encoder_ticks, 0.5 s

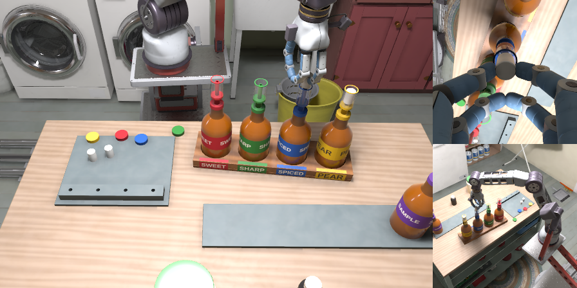R joints -35 23 78 0 78 22, 763 329 305, 0 0 -100, 98 22 0, 17, tips 19 -15 147, 18 18 146, -18 7 142, -18 -6 142. Torso joints 399. Base. Camera 1485 74 862, -68 6 -73, 8 100 1
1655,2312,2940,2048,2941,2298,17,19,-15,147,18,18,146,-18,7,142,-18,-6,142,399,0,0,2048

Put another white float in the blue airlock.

1655,2316,2967,2049,2910,2298,2,19,-4,142,18,1,140,-18,2,140,-18,-1,140,399,0,0,2048
